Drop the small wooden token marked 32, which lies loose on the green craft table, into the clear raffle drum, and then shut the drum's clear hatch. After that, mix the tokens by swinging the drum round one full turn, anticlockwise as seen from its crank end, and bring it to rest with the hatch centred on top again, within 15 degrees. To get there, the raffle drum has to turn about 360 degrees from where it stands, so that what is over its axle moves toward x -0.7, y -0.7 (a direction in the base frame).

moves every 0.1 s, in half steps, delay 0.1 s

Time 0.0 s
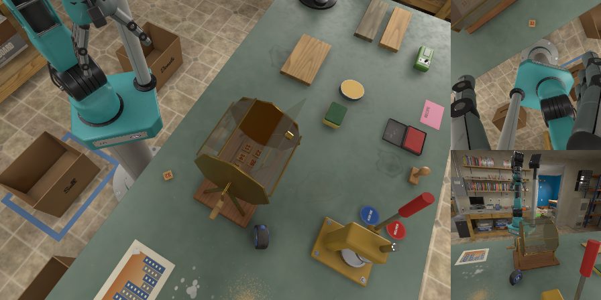C565 R453597346514598485416503445106t500436622i519562623m500562623r481562623

hold
Ri500502499r500502499
Ri500509496r500509496
Ri500512494r500512494
Ri500519488r500519488
Ri500515490r500515490
Ri500511492r500511492
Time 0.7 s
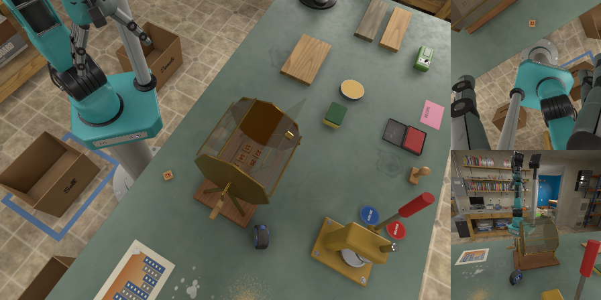C565 R453597346514598485416503445106t500436622i519578615m500562623r481578615

Ri500506495r500506495
hold
hold
R505512494499492499500t500504500m500496500
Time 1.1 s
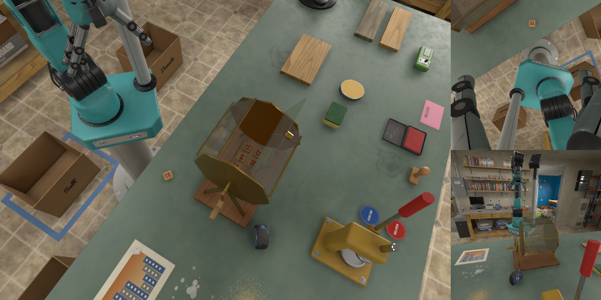C565 R453597346514598485416503445106t500436622i519585610m500562623r481585610

R515528486498480496500t500507500m500493500
R523552477497464492500t500510500m500490500
R528574471493448486500t500511499m500490499
R528592469490438481500t500509499m500490499
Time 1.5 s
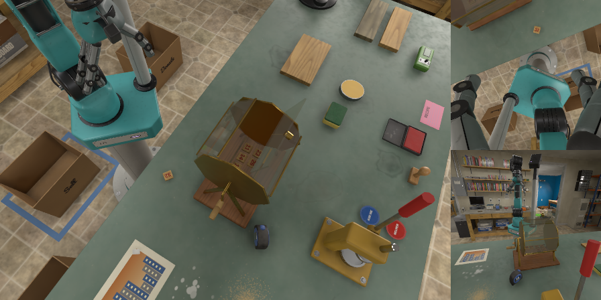C565 R458607342523596487433506426091t500446622i519585610m500552624r481585610

R525606472489436477500t500508499m500490498
R521616473490440475500t500506500m500489495
R517620478494444476500t500506499m500489491
R512620481499452480500t500506497m500489488
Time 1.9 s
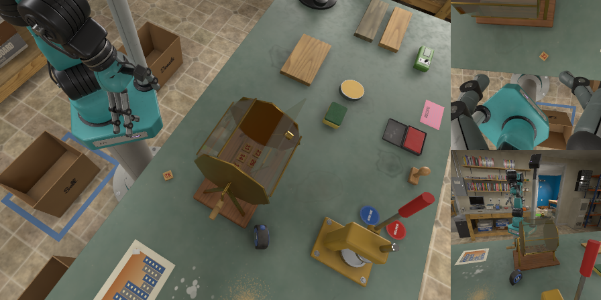C565 R463631337543590496472509404069t500454622i519585610m500537618r481585610

R507620483502458483500t500508494m500496494
R506620481506464484500t500509491m500497495
R503620481508466485500t500509489m500498497
R502620483506468487500t500505494
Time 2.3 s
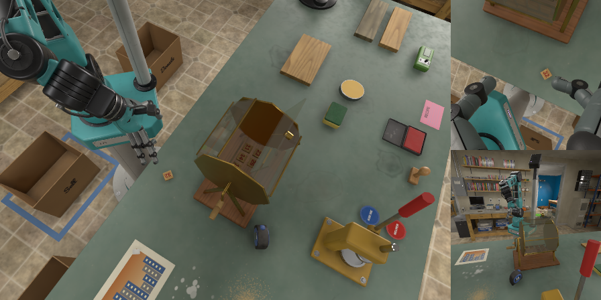C565 R464656333553584513501515401051t500464614i519585610m500530610r481585610

R500622484503470487500t500501497m500499499
R500622484498470485500t500501498
R498622487492472485500t500502497
R496618489485472484500t500501501i500501499m500498500r500501499
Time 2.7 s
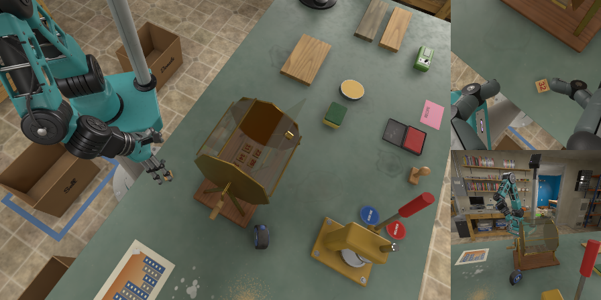C565 R464682331557578524524512404047t500467608i519585610m500530609r481585610

R495614490479474484500t500503502i500499500m500493498r500499500
R494600492477478487500t500501500i500501499m500499500r500501499
R495586493477482490500i500503497m500502500r500503497
R498566496481486491500i500502498m500504501r500502498
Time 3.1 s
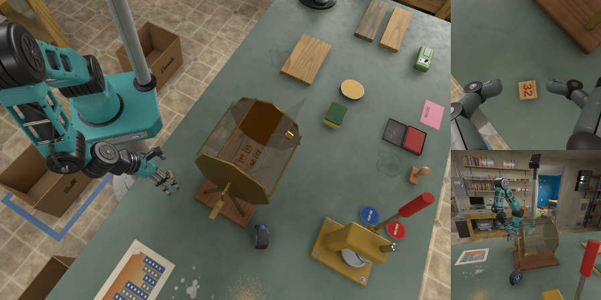C565 R463703329561576522540495408043t500469609i519583611m500527609r481583611

R500550497488492495500t500500499i500503497r500503497
R500530500493496499500i500502498r500502498
Ri500502498r500502498
hold
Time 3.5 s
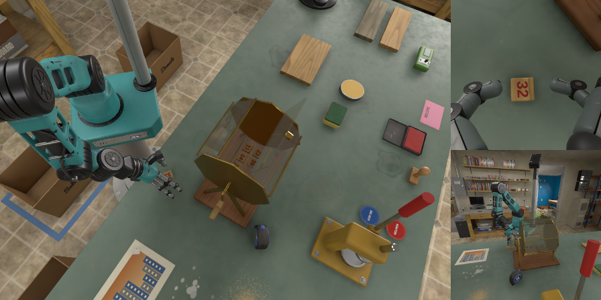C565 R463711329562576520544488411045t500469608i519583612m500529609r481583612

Ri500502498r500502498
Ri500502498r500502498
R500502500i500504496r500504496
R499506499
R499510499
R499510499
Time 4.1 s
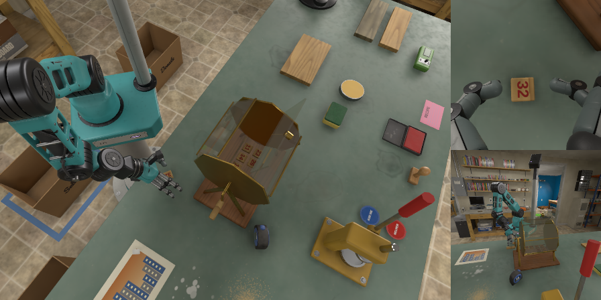C565 R463711329562576520544488411045t500469608i519582612m500529609r481582612

R497510500
R497510500
R497510500
R499510499
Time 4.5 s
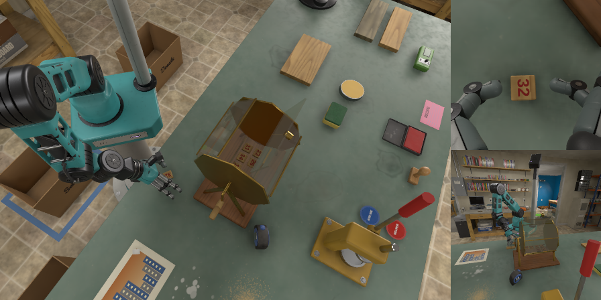C565 R462714329562576520544488411045t500469608i519582612m500529609r481582612

R497510497
R496510499
R497510500
R500510500
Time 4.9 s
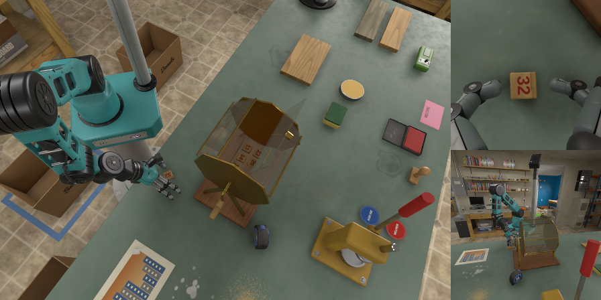C565 R462716328562576520543488411045t500469608i519582612m500529609r481582612

R500510500
R500510500
R500510500
R500510500
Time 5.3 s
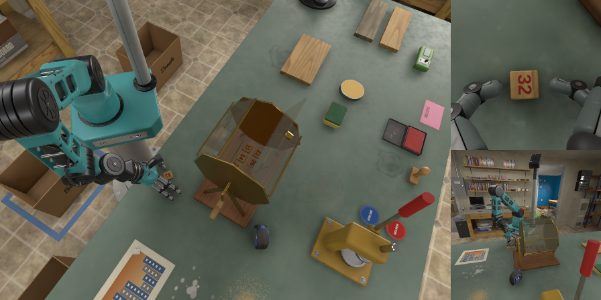C565 R462718328562576520544488411045t500469608i519582612m500529609r481582612

R500508500
R500500500r500504496
Rr500505496
Rr500505495
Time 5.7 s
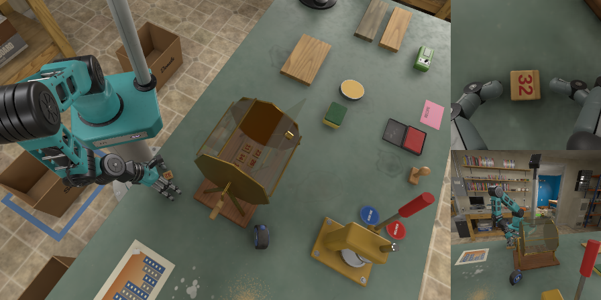C565 R462718329562576520543488411045t500469607i519582612m500529609r481583612

Rr500503498
Rr500503497
Rr500502498
Rr500501499
